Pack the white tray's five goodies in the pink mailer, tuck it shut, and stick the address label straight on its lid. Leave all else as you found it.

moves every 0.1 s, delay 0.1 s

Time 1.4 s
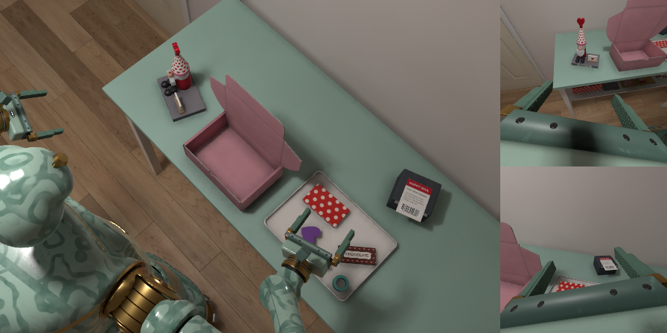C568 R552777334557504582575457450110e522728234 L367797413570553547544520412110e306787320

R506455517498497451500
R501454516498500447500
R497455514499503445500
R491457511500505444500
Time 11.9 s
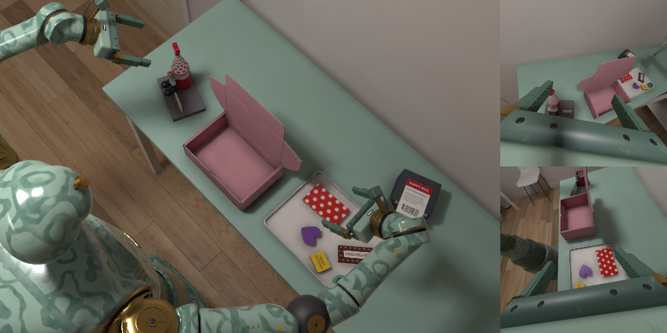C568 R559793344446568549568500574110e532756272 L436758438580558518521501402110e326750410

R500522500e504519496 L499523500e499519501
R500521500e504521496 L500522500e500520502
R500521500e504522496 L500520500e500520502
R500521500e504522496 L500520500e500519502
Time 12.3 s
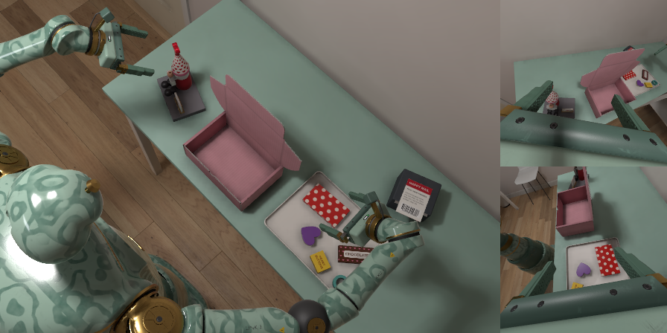C568 R559803344446568549568500574110e533765270 L436768438580558518521501402110e326758411

R500521499e504522496 L500521500e500519502
R500519499e504521496 L500519500e500518502
R500519500e504520496 L500519499e499517502
R499520500e504521496 L499521499e499518502
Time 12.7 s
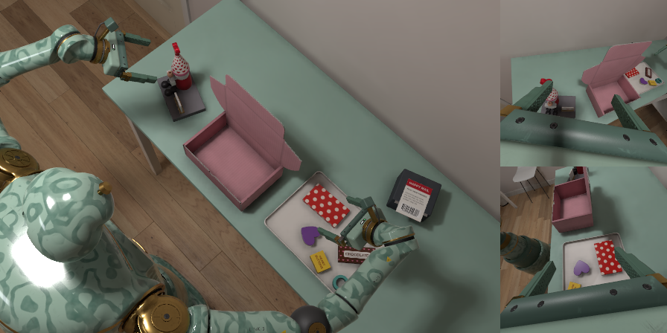C568 R559813344446568549568500574110e535774268 L436777438580558518521501402110e325766412

R499519500e504521496 L499520500e499518502
R500519500e504520496 L500519500499500500500e500516502
R500519499e504520497 L500519500e499516502
R500518499e504519497 L500517500500500500500e499515502
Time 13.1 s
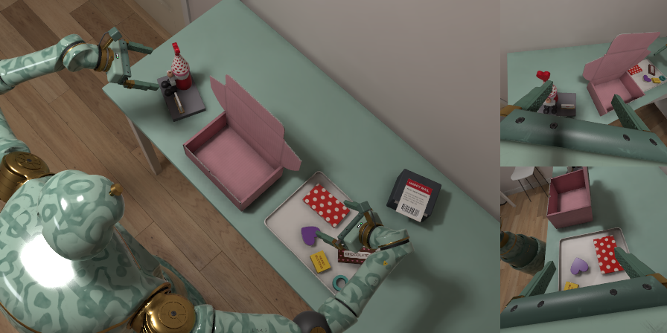C568 R559822344446568549568501574110e537784267 L436786438580558517521500402110e325774412

R500517499e504519497 L499517499e498513501
R500517500e504519497 L499517499e498513501
R500518500e504519497 L500518500e498513501
R499518500e504519496 L500519500e498512501
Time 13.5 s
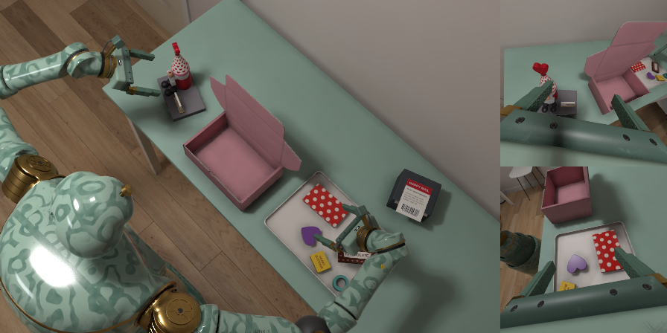C568 R559829344446568549568500574110e538790266 L436793438580558518522500402110e324778413

R499517499e504519495 L499518499e497510500
R499515499e504518495 L499515499e497509500
R500511499e505516495 L499511499501500500500e498508501
Re503510497 Le498504500
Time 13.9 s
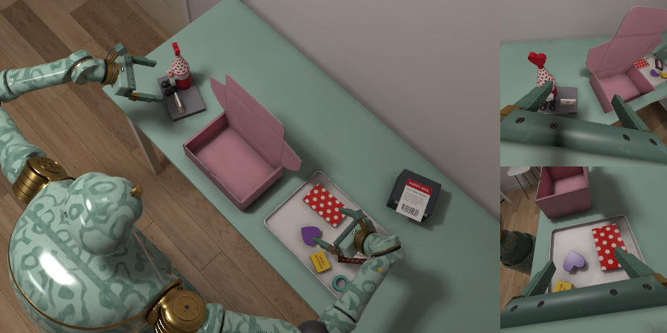C568 R559836344446568549568500574110e540800263 L436801438580558518522501402110e323784413

L499500499
hold
hold
hold
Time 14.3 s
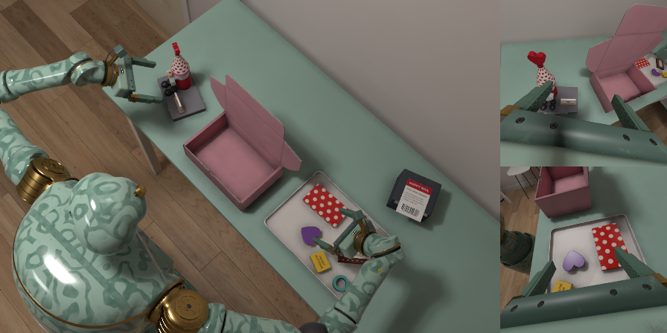C568 R559836344446568549568500574110e541800263 L436801438580558518521501402110e323783413

hold
R511501513500500500491
R522503527
R526505533
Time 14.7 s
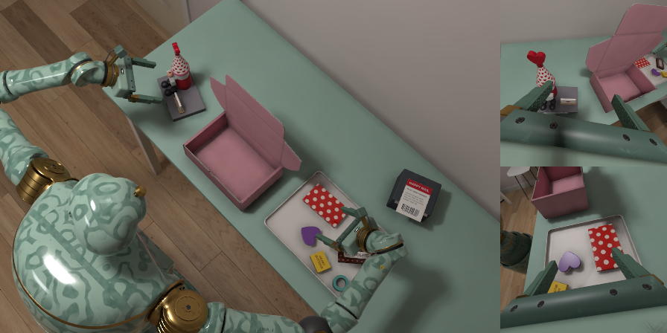C568 R564837350446568549568501574101e542800272 L436801438580558518522501402110e323783413

R524504531500500499500
R515501519
hold
hold
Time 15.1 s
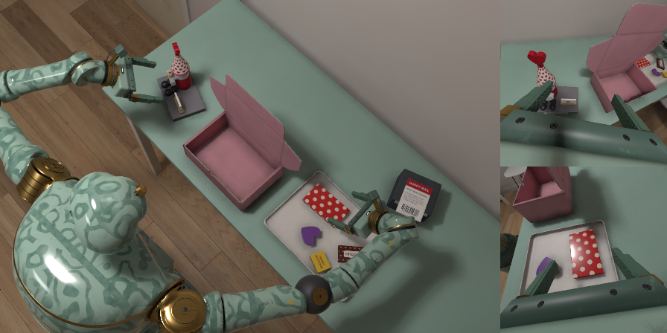C568 R570838358446568549567500574101e541796290 L436801438580558518521501402110e323783413

hold
R492514507500500500497
R483529515
R480534517
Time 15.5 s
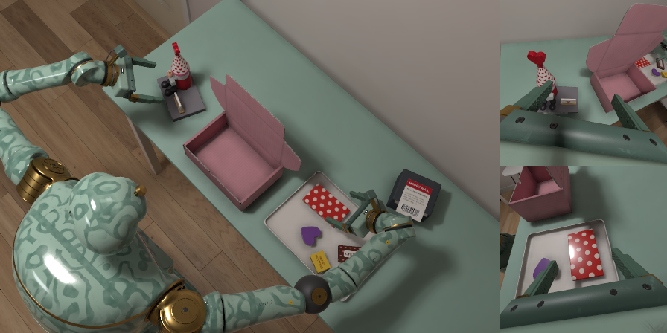C568 R567844362446568549567500574098e540800290 L436801438580558518521501402110e323783413

R483530514500500500497
R487523511
R491515507500500499497
R496507503
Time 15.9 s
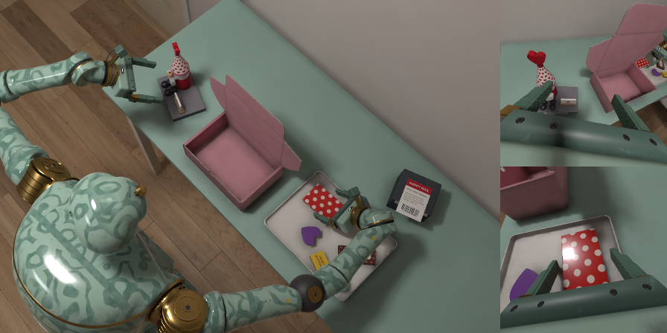C568 R561854367446568549567500574092e538806291 L436801438580558518521501402110e323783413

R499503500500501500497
hold
R500503499499500500497
hold
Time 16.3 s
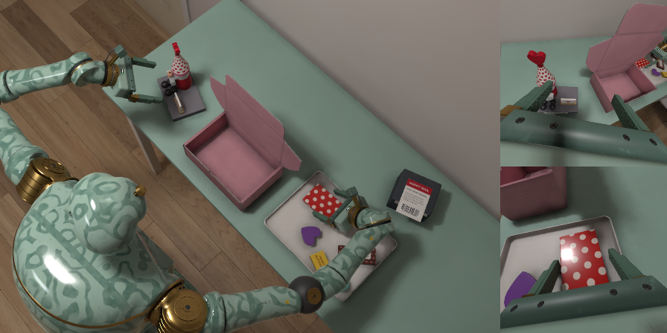C568 R561854367447568550568499574086e538807291 L436801438580558518521501402110e323783413

R499503498499500501497
hold
R500503498498500500497
hold
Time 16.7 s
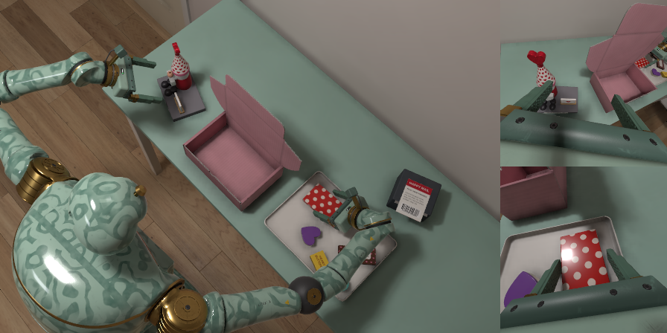C568 R561854367447568551568499574080e538807290 L436801438580558518521501402110e323783413

R500502499498500500497
hold
R499502499499500501497
hold
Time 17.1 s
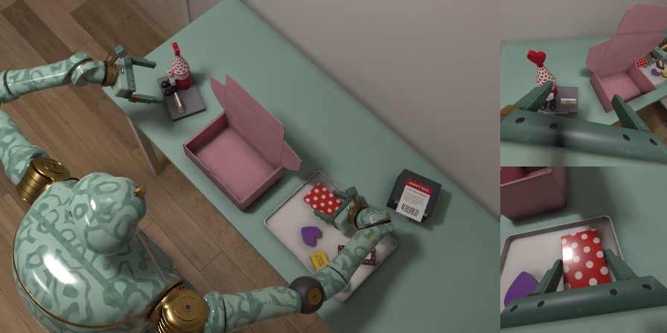C568 R561854367447568550568499573075e538807291 L436801438580558518521501402110e323783413

R499503499499500501497
hold
R499499498
R495482498
R489464499
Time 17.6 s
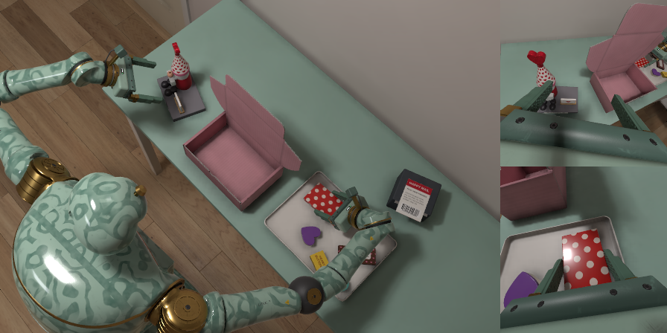C568 R561854367446568550568499573074e538807289 L436801438580558518521501402110e323783413

R475461498
R462470497500500500500
R455477497500501500500
R454479498
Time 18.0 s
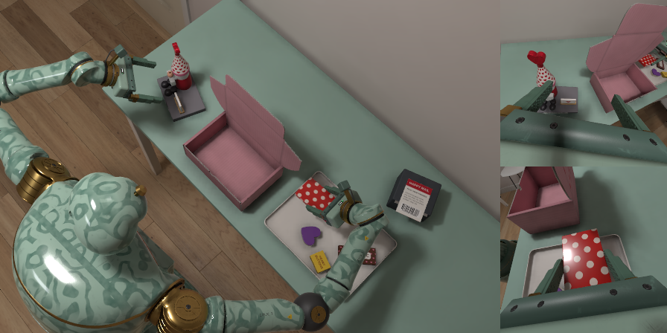C568 R548839366447569550568499573074e540806275 L436801438580558518521501402110e323783413

R453481501
R452483505501501501500
R453486512
R456489519
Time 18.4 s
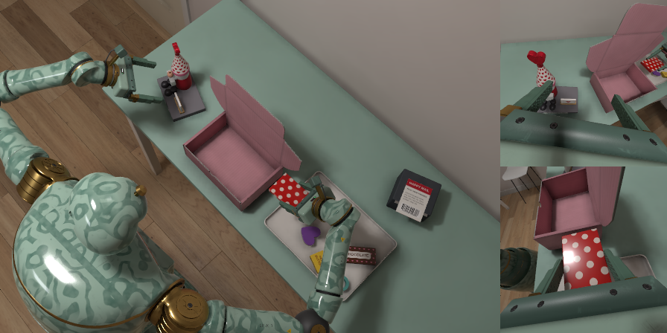C568 R527832367448568551570499572074e539807270 L436801438580558518521501402110e323783413

R458493527500500501500
R460496532500501500500e495512532
R463498534
R464500535
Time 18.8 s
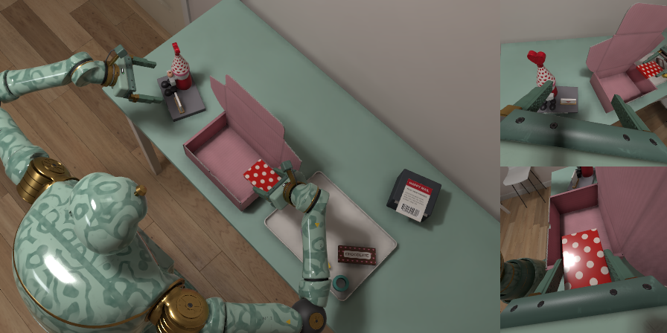C568 R511830377448568551570500571074e538810279 L436801438579558518522501402110e323783413

R464503535500501500500
R465509533
R468518531501501500500
R471527529
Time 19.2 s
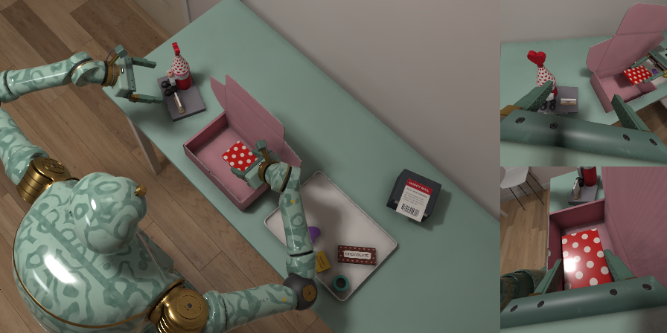C568 R494832394449569552571500571074e532815298 L436801438579558518522501402110e323783413

R473532527
R475532525
R486520515
R496507504
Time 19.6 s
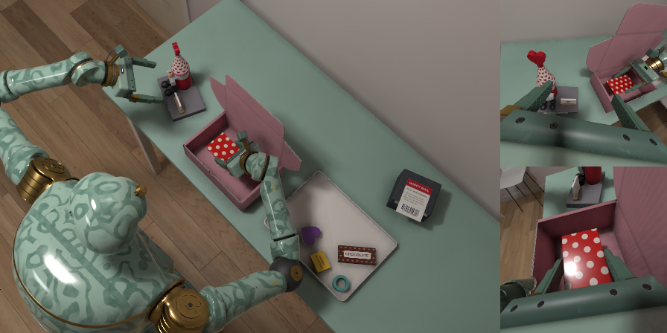C568 R482845406448568552571500571074e525821307 L436801438579558518522501402110e323783413

hold
hold
R498514503
R495525505
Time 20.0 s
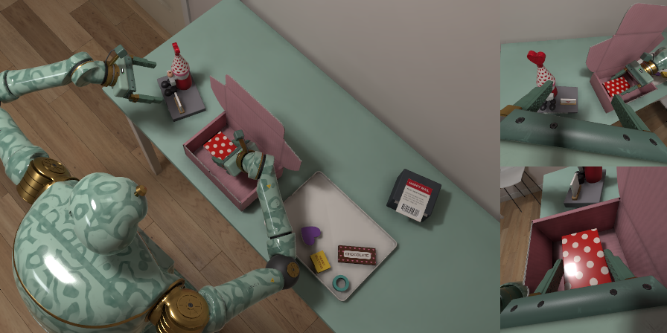C568 R482846406449568553571499570074e524822307 L436801438580558518521501402110e323783413

R496523504
R498514502501500499500
R499506500
R500502499500500500515
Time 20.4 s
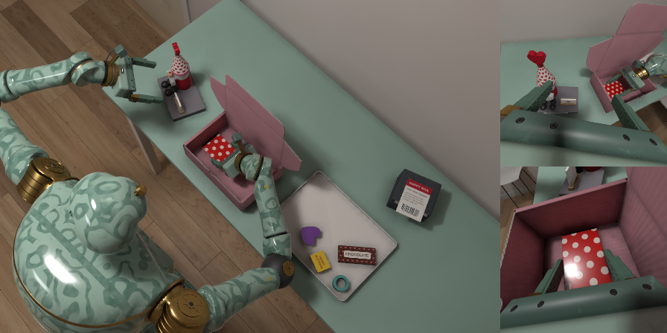C568 R481855408449568553571498570074e521825308 L436801438580558518521501402110e323783413

hold
hold
hold
R501498498
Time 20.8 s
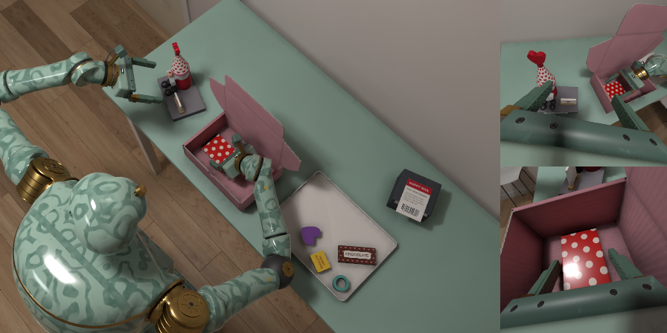C568 R481855408449568553571499570089e521825308 L436801438580558518521501402110e323783413

R509483490499502500500
R518465482499505500500
R523456477500506500500e520485479
R522457476499506500497
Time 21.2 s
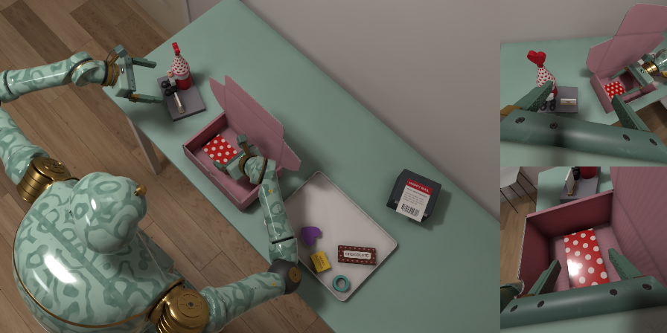C568 R487843401452568556575499566089e528821302 L436801438580558518521501402110e323783413

R523464477499508501500
R524474478499511501497
R523485480498514501500
R522493482498517501497
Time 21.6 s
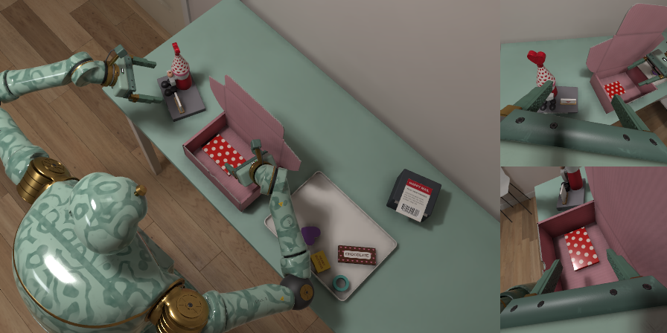C568 R497831392461569561585501553083e534816291 L436801438580558518521501402110e323783413

R521498483498518501500
R522499482498518501497
R522500482498518501500
R522501482498518501500
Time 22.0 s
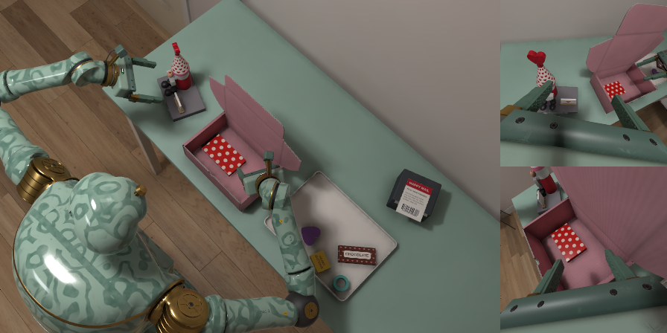C568 R507831384478570568596504527077e536816281 L436801438580558518521501402110e323783413

R522501482498518501500
R523500482498518500500
R522501482498518500500
R522501482498518501500
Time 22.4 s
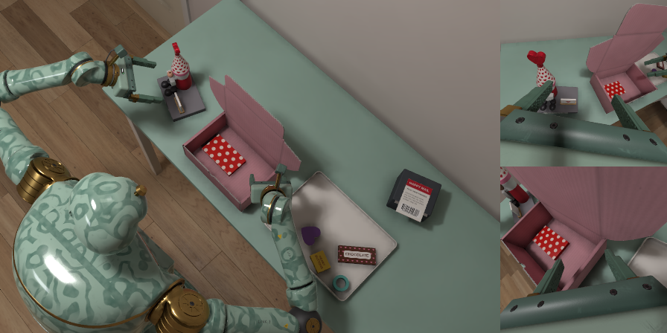C568 R517832377496572569600505500077e537814272 L436801438580558518521501402110e323783413

R522501482498518501500
R522502482498519501500
R522501482498519501500
R522501482498518501500
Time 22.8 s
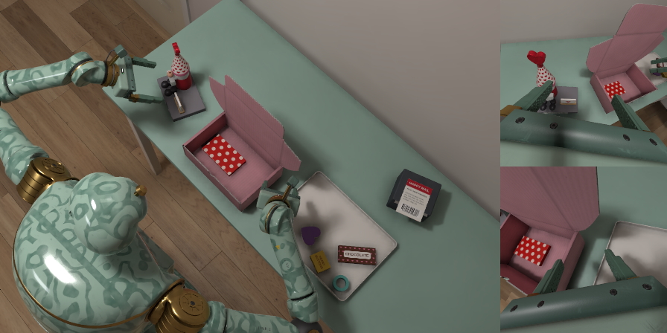C568 R527832369514574566596507471077e537813266 L436801438580558518521501402110e323783413

R522501482498518500500
R523502482498519500500
R523502481498518501500
R522502481497518501500e505483493
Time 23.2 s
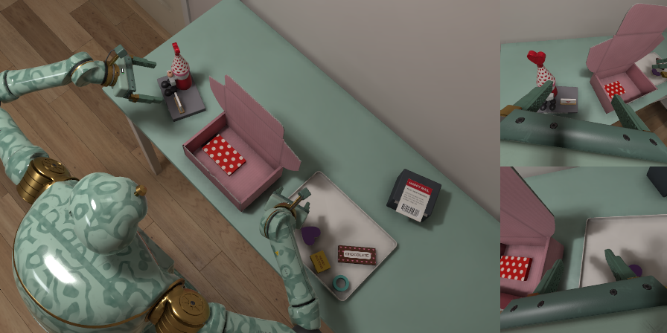C568 R537833361530576558584507446077e537811262 L436801438580558518521501402110e323783413

R522501482497518501500e509471494
R522500482498518500500e509467494
R522501480498519500500e507470494
R522501480498519501500e505473496
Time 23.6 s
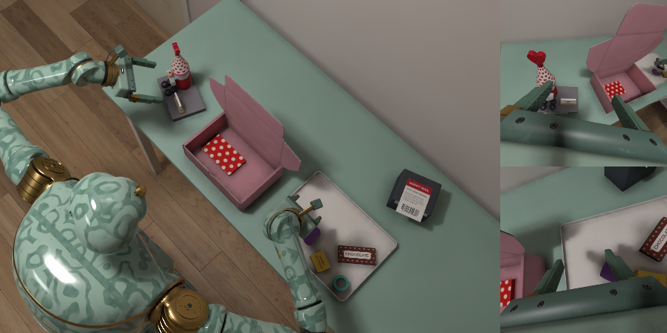C568 R547834353544578545566506425077e541798259 L436801438580558518521501402110e323783413

R521501480498518501500e503478498
R521501480498518501500e503479498
R521501480498519501500e502484502
R520501481498518501500e501488502
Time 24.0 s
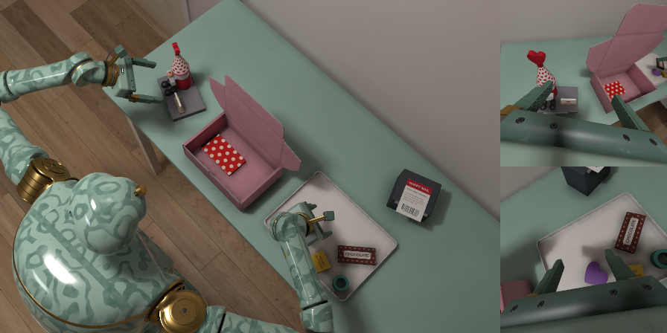C568 R556835345553580529542505409077e542789258 L436801438580558518521501402110e323783413

R520501480498518501500e501488502
R520501480498518501500e501490503
R520501480497518501500e501494503
R520501480497519501500e501495504
